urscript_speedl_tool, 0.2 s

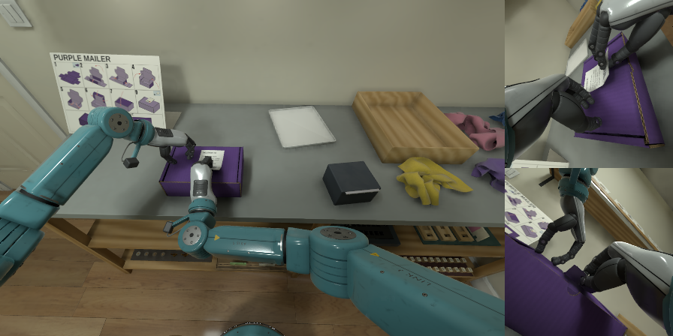R -135 452 397, -1 53 85, -1 -85 53, 0, tips 15 41 124, 21 53 125, 4 53 125. L -223 460 447, -5 98 18, -86 5 -51, 30, tips 15 -24 124, 21 -69 125, 4 -70 125. Base. Head 0 49. Camera 1352, 0 75 66, 100 0 0

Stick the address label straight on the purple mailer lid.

speedl(in_tool([0.002, -0.004, 0.002, 0.00, 0.00, 0.00]), a=5) # right
rq_move(254) # right
set_thumb([0.000, 0.000, 0.000]) # right
set_index([0.000, 0.000, 0.000]) # right
set_middle([0.000, 0.000, 0.000]) # right
speedl(in_tool([0.000, 0.000, 0.000, 0.00, 0.00, 0.00]), a=5) # left
rq_move(179) # left
set_thumb([0.000, 0.000, 0.000]) # left
set_index([0.000, 0.000, 0.000]) # left
set_middle([0.000, 0.000, 0.000]) # left
set_base([0.000, 0.000, 0.00])
set_head([0.00, 0.00])
